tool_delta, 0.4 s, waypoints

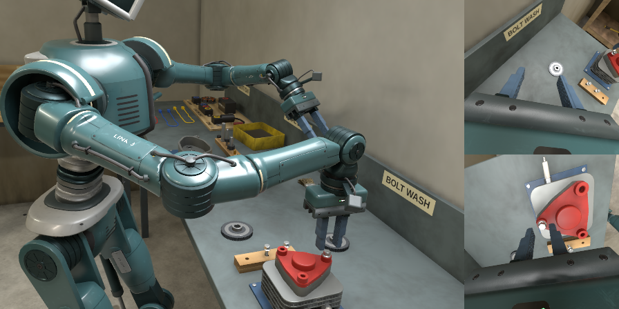R 216 464 717, 0 100 0, -95 0 -31, 28. L 254 357 1078, 54 71 -46, -65 1 -76, 60. Base. Camera 606, 2 37 93, 100 -5 0

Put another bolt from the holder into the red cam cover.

R457472468500500430500 L500500500 B500500500
